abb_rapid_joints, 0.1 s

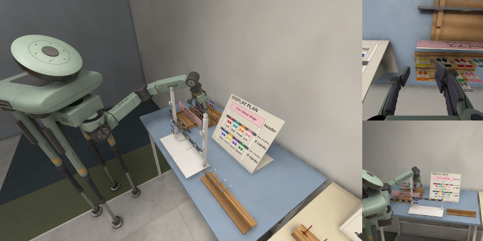R joints -74 104 76 72 94 95 130, 749 404 142, 21 23 -95, -78 63 -2, 58. Torso joints 600. Base. Camera 975 -492 747, -32 73 -60, 93 36 -7
MoveAbsJ [-74.0,104.1,76.2,72.4,93.6,94.9,129.7], vmax, fine, tool0;
g_MoveTo 58.2;
Set_torso [599.5];
Set_base [0.0,0.0,0.0];

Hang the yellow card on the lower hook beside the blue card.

MoveAbsJ [-73.9,101.7,78.9,73.6,96.5,91.7,129.7], vmax, fine, tool0;
Set_base [-0.1,-0.2,0.0];
